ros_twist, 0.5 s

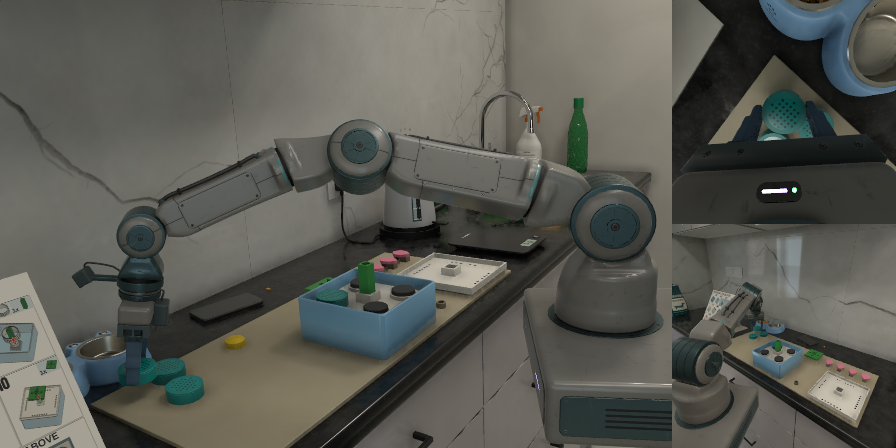R 790 140 58, 18 7 -98, 35 -94 0, 59. Base. Camera 261 975 506, 21 -95 -25, -98 -20 -7

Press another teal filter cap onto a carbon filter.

twist: {linear: {x: -0.183, y: -0.132, z: 0.077}, angular: {x: 0.00, y: 0.00, z: 0.00}}
gripper: {position: 0.047}
cmd_vel: {linear: {x: 0.000, y: 0.000}, angular: {z: 0.000}}
